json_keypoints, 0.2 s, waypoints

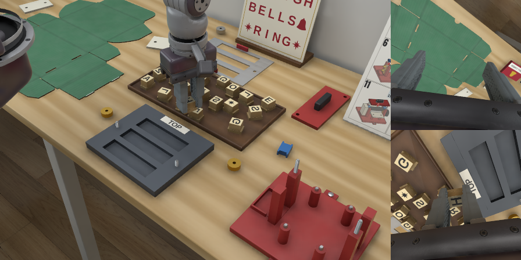R 365 -342 872, 0 0 -100, -74 67 0, 23. L 459 198 1052, 0 0 -100, 0 100 0, 94. Base. Camera -277 -563 1396, 71 23 -66, 30 -95 -1
{"right": {"points": [365.7, -341.7, 991.5, 381.0, -356.0, 871.5, 349.2, -327.1, 871.6]}, "left": {"points": [458.8, 197.7, 1172.1, 458.5, 254.9, 1052.2, 458.5, 140.9, 1052.0]}, "base": [0.0, 0.0, 0.000]}

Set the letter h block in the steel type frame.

{"right": {"points": [344.7, -300.5, 992.5, 356.0, -306.9, 872.8, 338.9, -296.6, 872.3]}, "left": {"points": [458.8, 197.9, 1172.0, 458.6, 255.2, 1052.1, 458.6, 141.2, 1051.9]}, "base": [-0.1, 0.0, 0.000]}
